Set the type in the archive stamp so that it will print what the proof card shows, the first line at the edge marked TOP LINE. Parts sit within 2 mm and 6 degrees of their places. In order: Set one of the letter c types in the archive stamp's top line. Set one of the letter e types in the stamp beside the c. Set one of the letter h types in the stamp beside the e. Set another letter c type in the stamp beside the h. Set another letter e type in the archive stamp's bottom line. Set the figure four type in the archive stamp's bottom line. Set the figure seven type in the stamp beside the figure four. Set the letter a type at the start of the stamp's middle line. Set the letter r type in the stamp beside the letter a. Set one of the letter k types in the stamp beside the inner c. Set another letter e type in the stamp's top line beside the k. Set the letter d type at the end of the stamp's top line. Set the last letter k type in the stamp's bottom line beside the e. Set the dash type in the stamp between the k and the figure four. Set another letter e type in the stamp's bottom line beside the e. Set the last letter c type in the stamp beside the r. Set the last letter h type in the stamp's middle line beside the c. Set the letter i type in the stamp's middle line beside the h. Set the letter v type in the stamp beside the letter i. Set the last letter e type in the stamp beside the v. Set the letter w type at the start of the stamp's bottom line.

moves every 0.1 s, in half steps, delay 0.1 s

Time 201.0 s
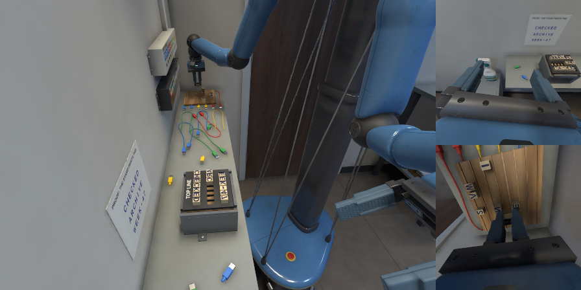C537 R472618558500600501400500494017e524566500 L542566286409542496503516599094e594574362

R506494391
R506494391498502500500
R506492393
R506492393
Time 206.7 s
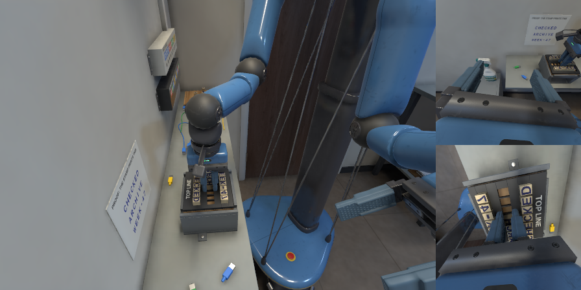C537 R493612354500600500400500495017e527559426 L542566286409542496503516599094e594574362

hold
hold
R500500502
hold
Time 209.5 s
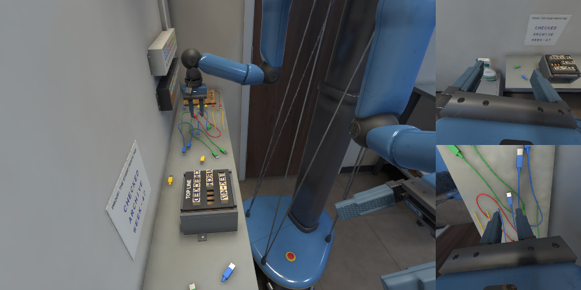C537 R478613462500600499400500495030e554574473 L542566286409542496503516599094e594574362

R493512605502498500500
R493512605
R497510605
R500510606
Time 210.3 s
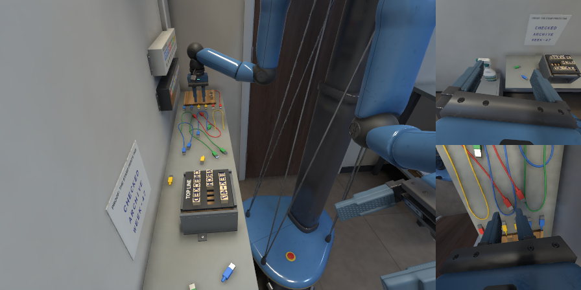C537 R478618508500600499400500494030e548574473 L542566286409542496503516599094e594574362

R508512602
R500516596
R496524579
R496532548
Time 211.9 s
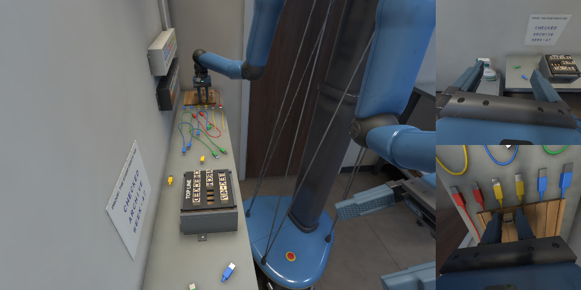C537 R480631537500600500400500494030e538573482 L542566286409542496503516599094e594574362

hold
hold
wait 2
R500478500
R501454496
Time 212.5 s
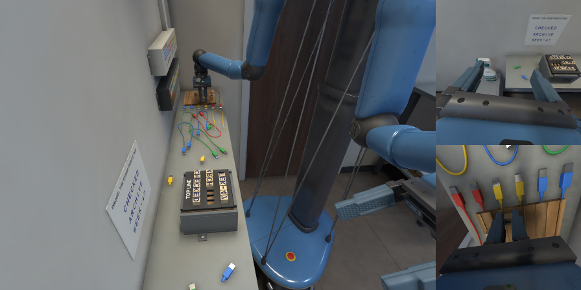C537 R480632537500600500400500494017e538573482 L542566286409542496503516599094e594574362

R501442474
R503444447
R500460420
R496480401
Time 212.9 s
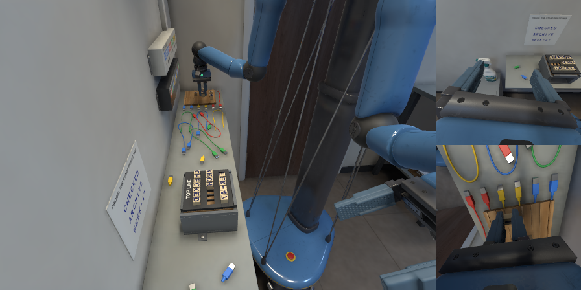C537 R480620531500600500400500494017e541574480 L542566286409542496503516599094e594574362

R489488394
R483490394
R481492394
R483492394
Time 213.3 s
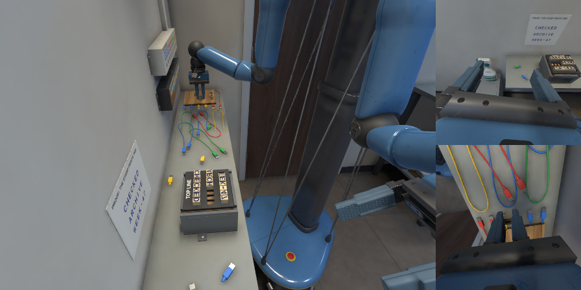C537 R478616508500600501400500494017e548574473 L542566286409542496503516599094e594574362

R491490394
R500488392
R504488393
R506490393
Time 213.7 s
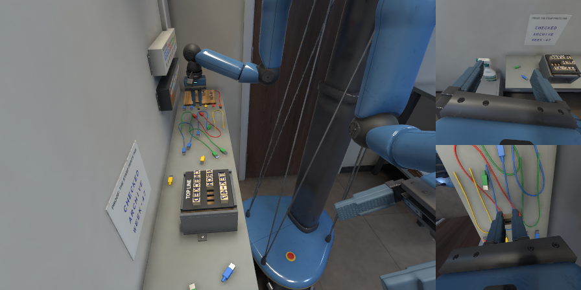C537 R476614484500600501400500494017e553574472 L542566286409542496503516599094e594574362

R504490391
R504490391
R504490393
R506490393
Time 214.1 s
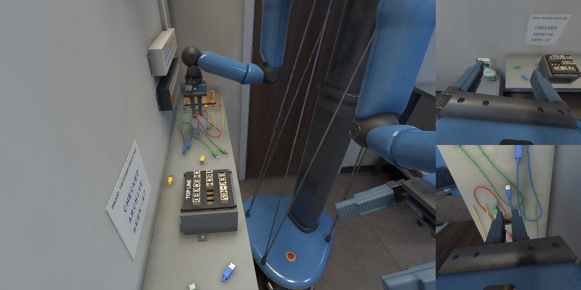C537 R478612461500600501400500494017e553574473 L542566286409542496503516599094e594574362

R510492392
R516496391
R522496392498502502500
R526498395
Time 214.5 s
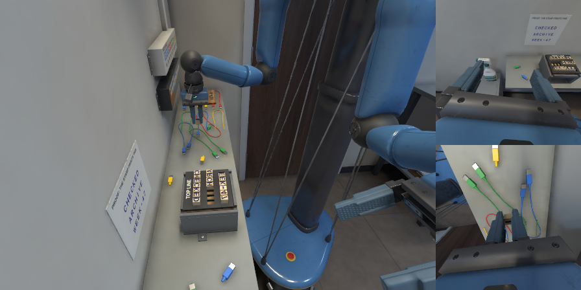C537 R480610437500600501400500494017e548574471 L542566286409542496503516599094e594574362

R528496395
R528494395
R526492393
R520488392496500501500
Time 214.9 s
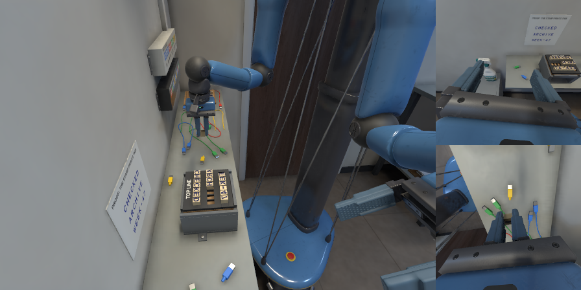C537 R486609414499600500400499495017e543574466 L542566286409542496503516599094e594574362

R514482393
R510480392
R508484391
R506488393500500498500
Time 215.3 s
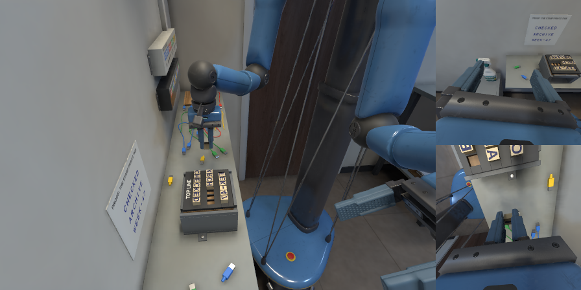C537 R490606391499600499400499495017e536571453 L542566286409542496503516599094e594574362

R506494393
R508498393
R509500400
R507502409500500500500
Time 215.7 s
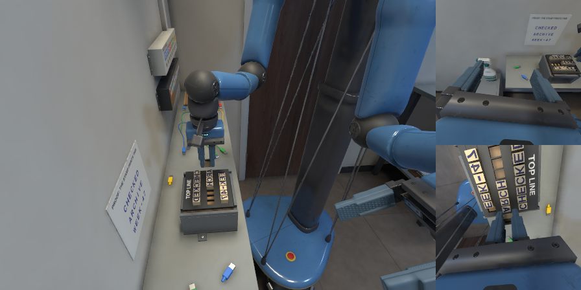C537 R492604367500600500400500495017e529564435 L542566286409542496503516599094e594574362

R504504431
R502506453
R501506478
hold
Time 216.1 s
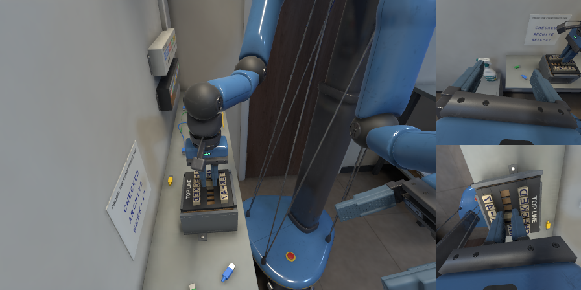C537 R493605351500600501400500495017e527556423 L542566286409542496503516599094e594574362

hold
hold
hold
R500512498
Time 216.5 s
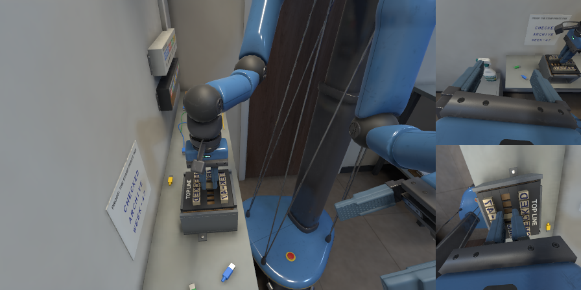C537 R493606350500600500400500495017e527556422 L542566286409542496503516599094e594574362

R500524498
R500522500
R500514502
R500512502
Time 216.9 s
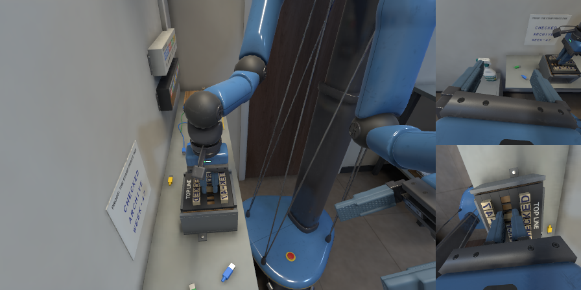C537 R493609350500600500400500495017e527556422 L542566286409542496503516599094e594574362

R500512500
hold
hold
hold
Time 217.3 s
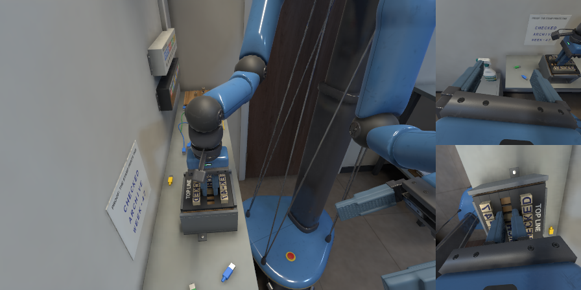C537 R493612350500600500400500495017e527556422 L542566286409542496503516599094e594574362

R498504502
R498506502500500500510
R498504502500500500508
hold
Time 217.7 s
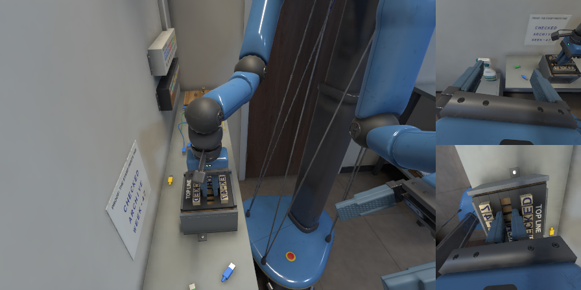C537 R493613350500600500400500495017e527556422 L542566286409542496503516599094e594574362

hold
R500496500
R502478500
R502462509500498500505
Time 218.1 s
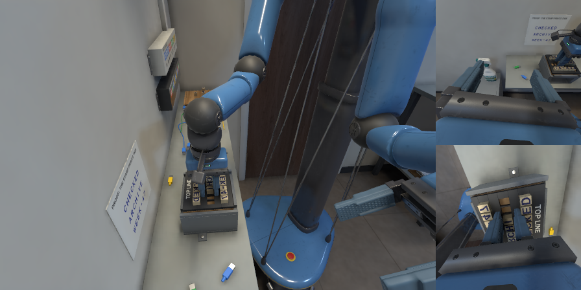C537 R493612350500600500400500495025e526556423 L542566286409542496503516599094e594574362

R502466541500490500500
R500480578500478500500
R497492602500464500500
R497500612500454500500
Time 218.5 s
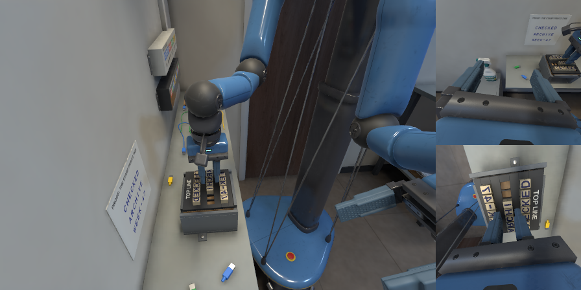C537 R493606359500600500401500487030e528561429 L542566286409542496503516599094e594574362

R499504614500448500500
R499506612502446500500
R500510610502448500500
R498514610502448500500
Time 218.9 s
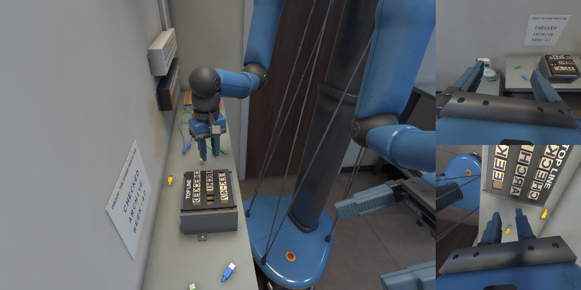C537 R493606383500600499413499451030e534570448 L542566286409542496503516599094e594574362

R489514610502448498500
R479512610502448498500
R469510608500448500500
R464508607500446500500
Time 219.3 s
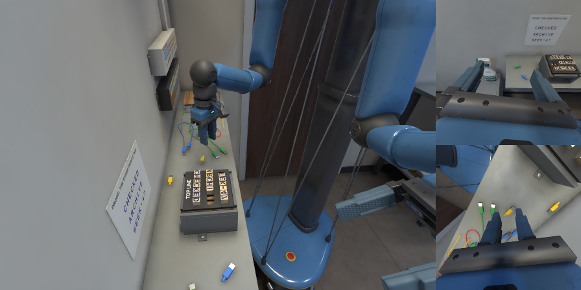C537 R490609407500600500439500421030e542574464 L542566286409542496503516599094e594574362

R462506604502446500500
R462506604502448502500
R466508607502448502500
R471508608502448500500
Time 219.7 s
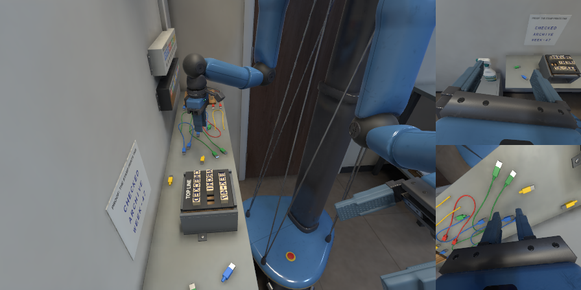C537 R482610430500600499475499403030e547574471 L542566286409542496503516599094e594574362

R479508610502448500500
R487510612502448500500
R493510611502448500500
R495510611502448500500
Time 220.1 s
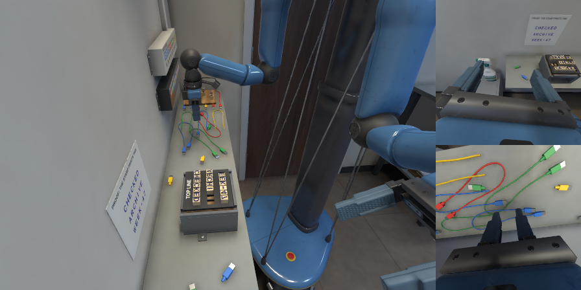C537 R478612455501600499514499401030e552574473 L542566286409542496503516599094e594574362

R493510613502448502500
R493510613502448502500
R495510611502448500500
R495510611504448501500
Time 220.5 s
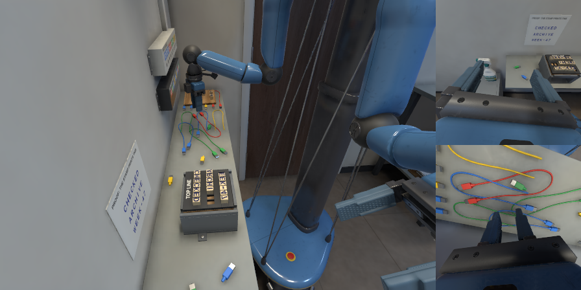C537 R477614479500600499552499414030e554574472 L542566286409542496503516599094e594574362

R501510613504448501500
R509510612502448500500
R520510610502448500500
R531510608502448500500
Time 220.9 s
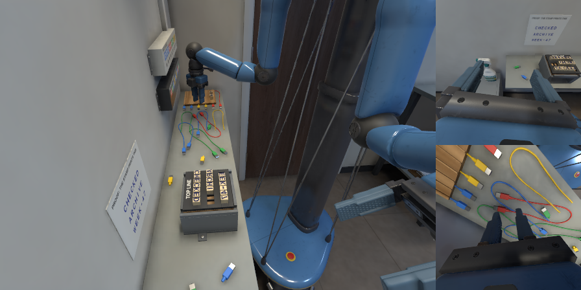C537 R477616503500600499581500441030e549574472 L542566286409542496503516599094e594574362

R542508605502448500500
R548508602502448498500
R544510603502448498500
R533510605502450500500
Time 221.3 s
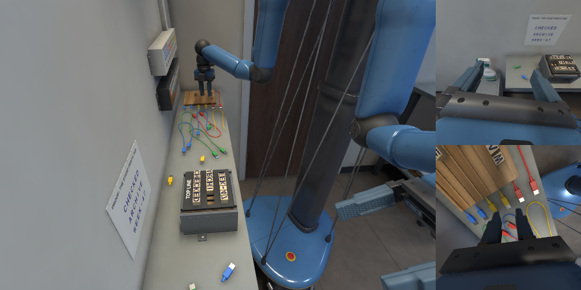C537 R486618526500600499597500478030e546574475 L542566286409542496503516599094e594574362

R519514604502462500500
R507518595502476498500
R500528567502488498500
R498534538
